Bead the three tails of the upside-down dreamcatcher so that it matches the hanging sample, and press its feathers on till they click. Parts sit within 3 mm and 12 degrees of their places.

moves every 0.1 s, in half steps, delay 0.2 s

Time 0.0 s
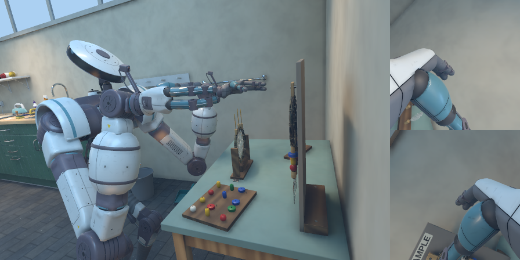C515 R502516405597497522522509403119t521486652i530630654m506630655e410625405 L568534542564507423423496436119t521513652i530370654m506370654e483640585

hold
B495502500
B483507500
B468513500
B459517500
B458518500
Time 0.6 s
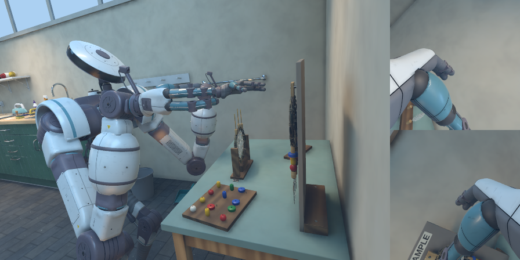C515 R501517407597497522523510403119t521486652i530630654m506630655e409625408 L566535545563508423423496436119t521513652i530370654m506370654e482640587

B466514500
B481507500
hold
hold
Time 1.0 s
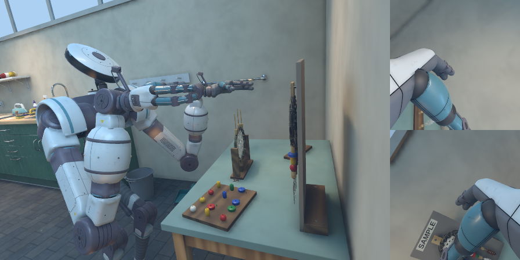C515 R490515424597497522522509403119t521486652i530630654m506630655e399625423 L555534562564507423423496436119t521513652i530370654m506370654e472640602

hold
hold
hold
hold
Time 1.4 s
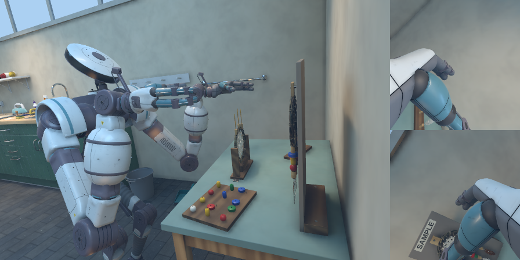C515 R491516423597497522522510403119t521486652i530630654m506630655e399625423 L556535560563508423423496436119t521513652i530370654m506370654e472640603

hold
hold
hold
hold
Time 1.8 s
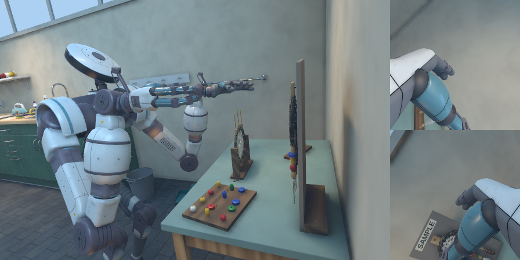C515 R491516423597497522522509403119t521486652i530630654m506630655e399625423 L556535560564507423423496436119t521513652i530370654m506370654e472640603

R500494500e510500516 L500494500e501498489
R498482500e526496539 L500484500e501490471
R499468502e537486555 L499470502e502478458
R499456502e538474559 L499458502e501466456
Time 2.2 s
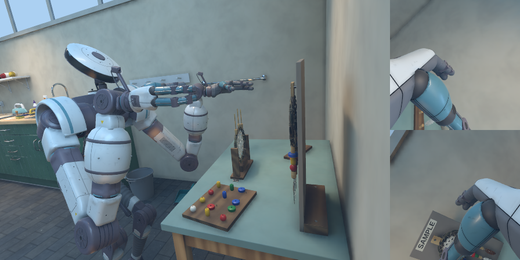C515 R490515423597497522523509403119t521486652i530630654m506630655e399625425 L556534560563507423423496436119t521513652i530370654m506370654e472640602

R499448502e539462556 L498448500e506456457
R500444500e537454550 L500442500e511450460
R502446500500500500500e529454542 L500446500500500500500e508452467
R502452500e519458536 L500452500e501456473
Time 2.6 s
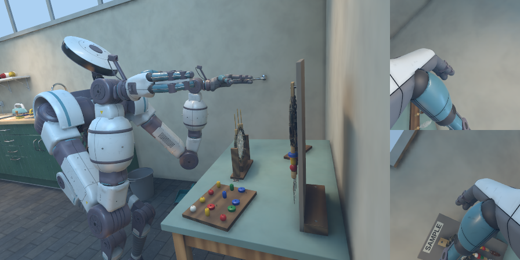C515 R490505423597497523523509403119t521486652i530630654m506630655e407619436 L555524561563507423423496436119t521513652i530370654m506370654e473633593

R500454500e517458535 L500454500e500456475
R498454500e516458531 L500454500e498456476
R500452500e516456531 L500454500e500456475
R500456500e514458530 L500456500e498458476
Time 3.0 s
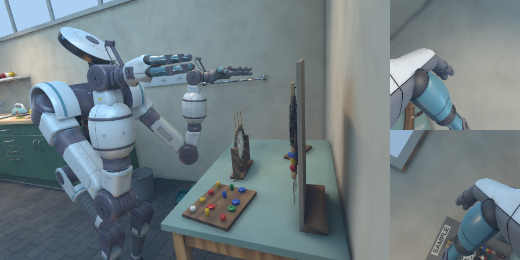C515 R490495423597496523523509403119t521486652i530630654m506630655e413609444 L556513561563507423423496436119t521513652i530370654m506370654e474623587

R500456500e514458531 L500456500e498456474
R500456500e515456533 L500456500e498456474
R502454500e518454537 L500454500e497454472
R502460500e514456540 L502460500e492456469
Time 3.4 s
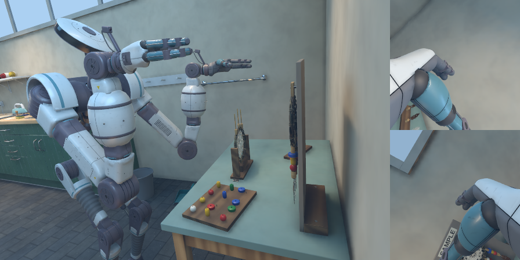C515 R490484423597496523523509403119t521486652i530630654m506630655e417597452 L556503561563507423423496436119t521513652i530370654m506370654e474611581

R502470500e507464546 L502470500e481462468
R502482500e507474546 L502482500e480474470
R502496500e510488539 L502496500e487488474
Re509498520
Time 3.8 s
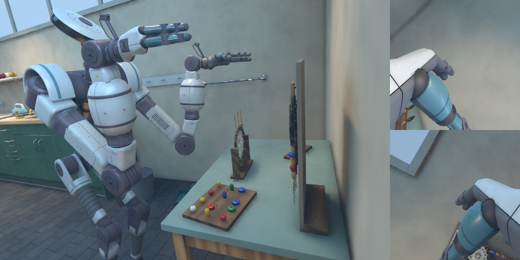C515 R490478423597497523523509403119t521486652i530630654m506630655e419590458 L556496560563507423423496436119t521513652i530370654m506370654e472604576

hold
hold
hold
R490498486500502500500e483502467
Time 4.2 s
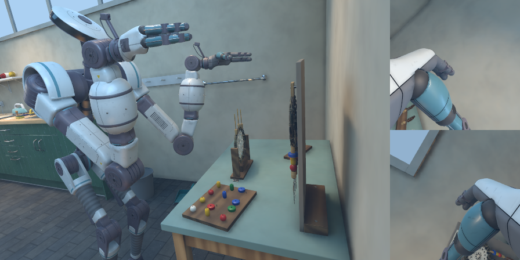C515 R491478423597497522523509403119t521486652i530630654m506630655e420589463 L556497560563507423423496436119t521513652i530370654m506370654e470603573

R480498470500504500500e460504430
R465500443500506500500e428504388
R451500422500506500500e399500361
R444502411500508500500e376494352
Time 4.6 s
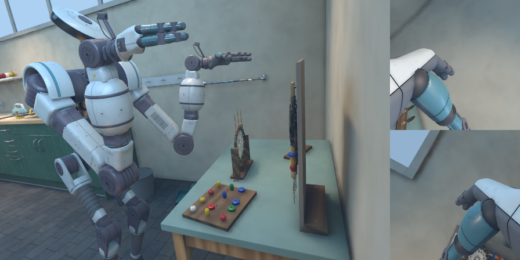C515 R488478419598497521521509403119t521486652i530630654m506630655e416590456 L556496561563507423423496436119t521513652i530370654m506370654e471603573

R445500413500508500500e387490380
R459500434500506500500e429494433
R475498459500504500500e468498473
R492500484e490500492
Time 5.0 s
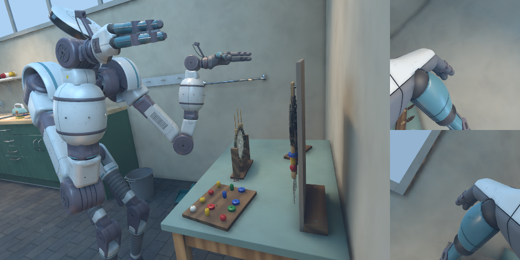C515 R477478401599497515515509402119t521486652i530630654m506630655e394589429 L556496560563507423423497437119t521513652i530370654m506370654e470603573

R497500495
hold
hold
hold
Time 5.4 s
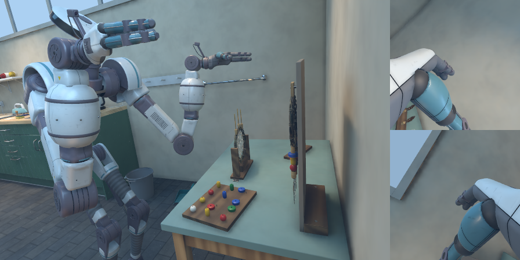C515 R475478398599497514514509401119t521486652i530630654m506630655e389589426 L556496561563507423423496436119t521513652i530370654m506370654e471603573

hold
hold
Li501500500
Li502500500m502500500
Li503500500m503500500
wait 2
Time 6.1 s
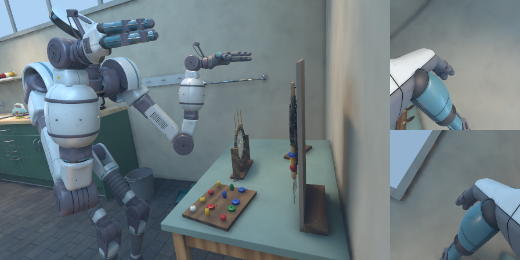C515 R475478398599497514514509401119t521486652i530630654m506630655e389589426 L556496560563507423423496436119t521514652i531371654m506370654e471603573

hold
Li501500500
hold
L500500498
L499498490502502500500
L500496477506504499500
L500492461510508498500
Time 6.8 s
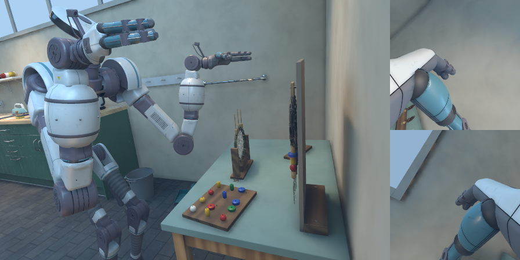C515 R475478398599497514514509401119t521486652i530630654m506630655e390589426 L556496560563507423423496436119t521514652i534371654m509370654e471603573

L498492443514514497500
L495490425517518496500
L492492409521520493500
L488492396525524492500
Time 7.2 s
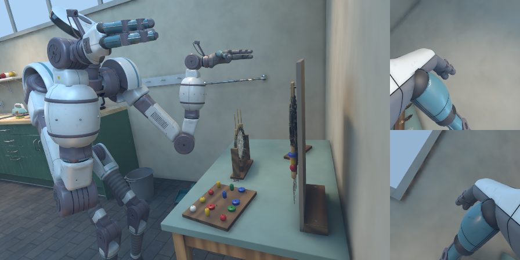C515 R475478398599497514514509401119t521486652i530630654m506630655e390589426 L556495552559511420419502441119t521514652i534371654m509370654e472601573

R500500500 L483496383529528491500
L476500372532532490500
L467510362534534487500
L459518356538536486500
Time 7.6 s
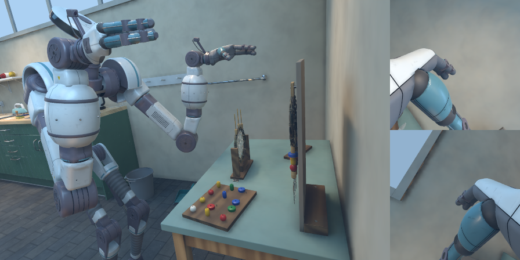C515 R475478398599497514514509401119t521486652i530630654m506630655e390589426 L553494531546523414411516456119t521514652i534371654m509370654e477598573

L450528352540538486500
L444540353542538485500e529476507
L437554357543540483500e528474512
L432568362545542482500e528474512
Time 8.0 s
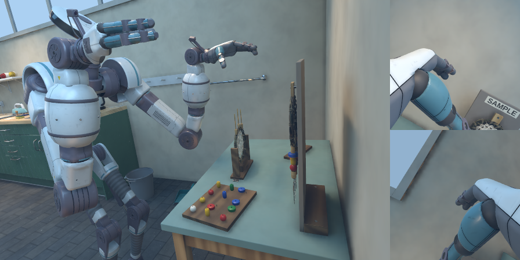C515 R475478398599497514514509401119t521486652i530630654m506630655e390589426 L542500497526546415406534490119t521514652i534371654m509370654e484592574

L426580372547542482500e527472510
L425590383547542482500e530470513
L429596400547544482500e535464522
L438598419545546480500e542454535
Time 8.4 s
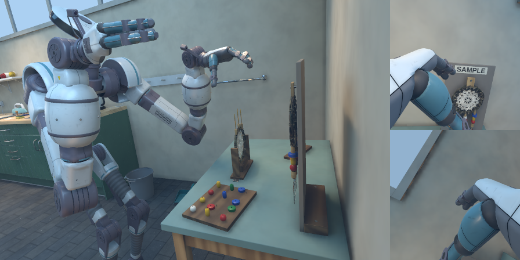C515 R475478398599497514514509401119t521486652i530630654m506630655e390589426 L529513473512567427413542524119t521514652i534371654m509370654e488588575

L454596441543546481500e549444547
L468600463541544483500e549436556
L481600482538540486500e546434559
L494602500534536489500e540436562
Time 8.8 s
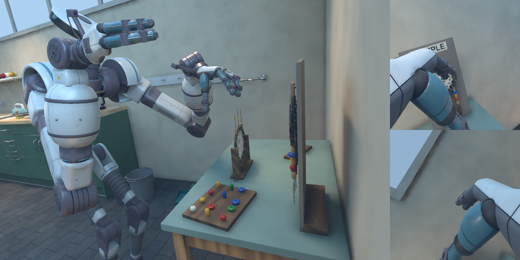C515 R475478398599497514514509401119t521486652i530630654m506630655e390589426 L516534456505587451432539562119t521514652i534371654m509370654e496579581

L503600514532532494500e536438561
L510594524530528497500e529440557
L517588533527524499500e523446552
L520580538523518500500e517452549
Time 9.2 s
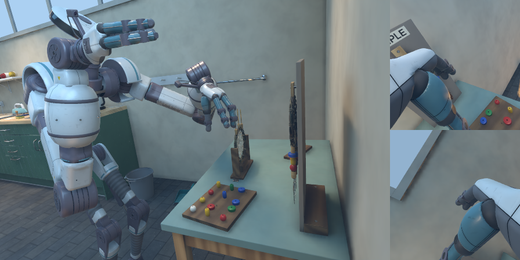C515 R475478398599497514514509401119t521486652i530630654m506630655e390589426 L513556455504597474455525586119t521514652i534371654m509370654e505566593

L520572540519514501500e514456546
L520558538515512502500e512460538
L518550537513510503500e508470533
L516538531511506503500e506474523
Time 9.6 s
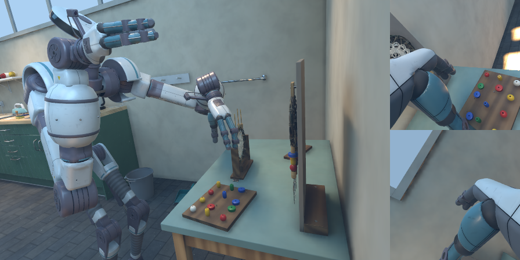C515 R475478398599497514514509401119t521486652i530630654m506630655e390589426 L517573463502600491468509594119t521514652i534371654m509370654e509555603

L512528522509504502500e502482518
L508516515e502486510
L501506506e501496506
L500502502
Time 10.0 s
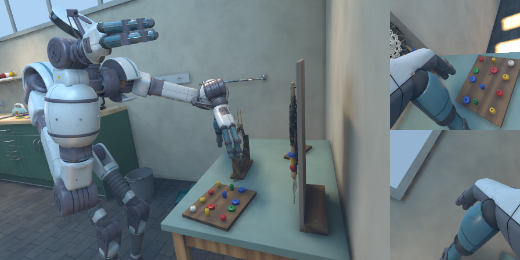C515 R475478398599497514514509401119t521486652i530630654m506630655e390589426 L520582470500600499473501596119t521514652i534371654m509370654e510550608

hold
hold
L500500498i500501500
L489506490500496500500t500497501i500507501m500504500
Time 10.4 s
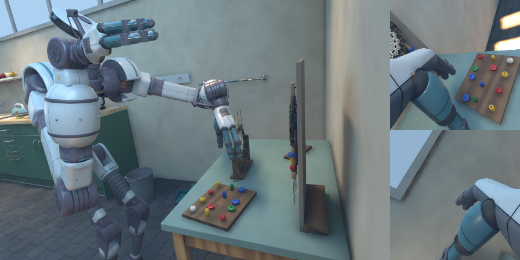C515 R475478398599497514514509401119t521486652i530630654m506630655e390589425 L520583471500600500473500596119t521514652i534371654m509370654e510549609

L476512477500490500500t500493501i500510501m500507500
L452524458500482502500t500490501i500511500m500510500
L436532442500476500500t500489501i500510500m500511500
L427540432502472500500t500490500i500510500m500511500
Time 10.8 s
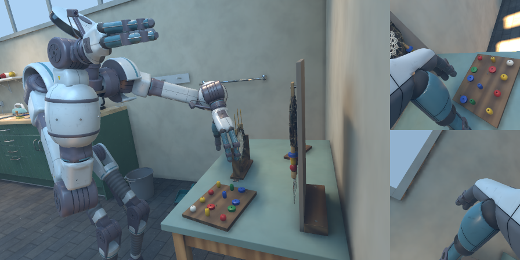C515 R475478398599497514514509401119t521486652i530630654m506630655e390589425 L517584468500600500469500595111t522509653i534380655m509375654e510551607

L425540430502470500500t500490500i500510500m500511500
L422540429500468498500t500489500i500511500m500511500e480548406
L423538431500468498500t500489500i500511500m500511500e475546403
L425538432500470498500t500489500i500511500m500511500e469546401
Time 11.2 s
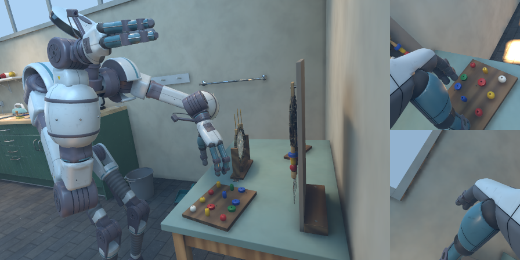C515 R475478398599497514514509401119t521486652i530630654m506630655e390589425 L502592454499600500450499586084t522496653i534393655m509389654e508561591

L430538435500472500500t500490500i500511500m500511500e464544406
L444530450500478500500t500491500i500511500m500511500
L463520466501486498500t500491500i500511500m500511500
L482510486t500491500i500507500m500511500
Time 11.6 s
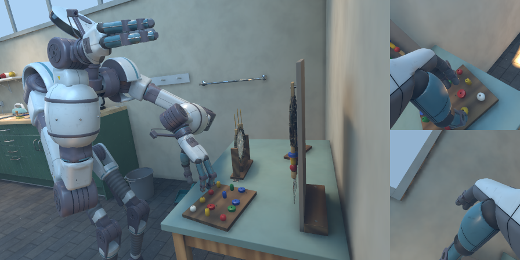C515 R475478398599497514514509401119t521486652i530630654m506630655e390589426 L487600441499600500432499574058t522483653i534406655m509403655e502570572

L495502495t500490500i500505500m500506500
Lt500490500i500504500m500505500
Lt500498499
Lt501487497i499509498m500509498
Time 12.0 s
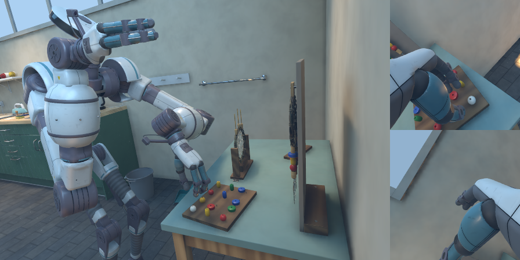C515 R475478398599497514514509401119t521486652i530630654m506630655e389589426 L484602438500600501429500571036t522472654i534416655m509414655e499573565

L500502500t500498500i500501500m500502500
L497512497t500494499i500503499m500502499
L494524491t501486497i499505499m500506498
L490540486t499502501i500497501m500499501
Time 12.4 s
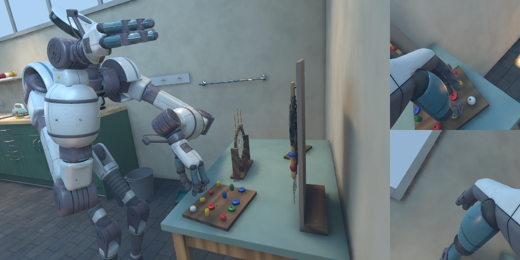C515 R475478398599497514514509401119t521486652i530630654m506630655e389589426 L484602438500600501429500571023t522464652i533421654m509420654e499573565

L490550484498498500500e486518493
L491548488
L494538493
L498530499
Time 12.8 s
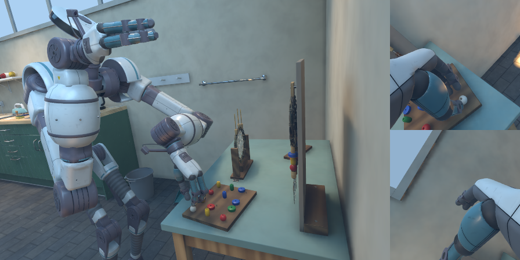C515 R475478398599497514514509401119t521486652i530630654m506630655e389589426 L482610435500600500429500570024t521464653i533419655m509419655e496576563

L500524500
L500514500500500500500
L500506500
hold
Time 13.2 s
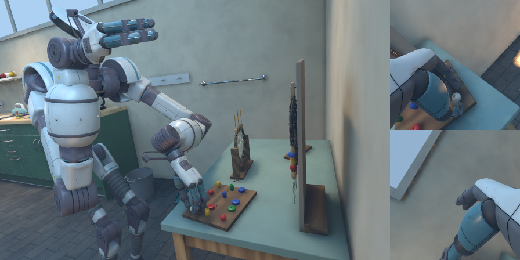C515 R475478398599497514514509401119t521486652i530630654m506630655e390589426 L481616434500600500429500570027t521466653i533418655m509419655e494579564

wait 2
L500502500
L500504500
L500504500
L500504500
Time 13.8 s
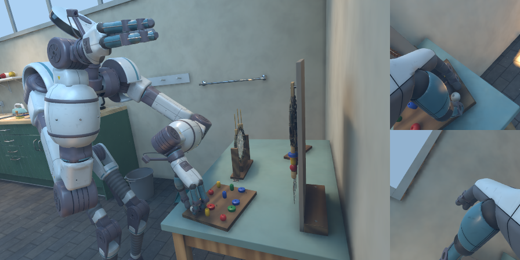C515 R475478398599497514514509401119t521486652i530630654m506630655e390589426 L481617434500600500429500570027t521466653i533418655m509419655e494579564

L500500500
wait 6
L500502500
hold
L500504500
Lt501496500i500504500m500503500
Lt501494500i500506500m500506500
Li500507500
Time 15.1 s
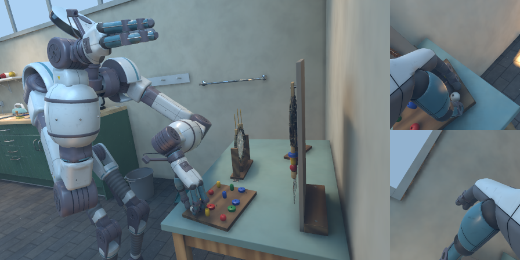C515 R475478398599497514514509401119t521486652i530630654m506630655e390589426 L481617434500600500429500570027t521466653i533418655m509419655e494579564

Lt500493499i500507499m500506499
Lt500492499i500507499m500506499
L502504500i500506500m500501500
Lt501492499i500499500
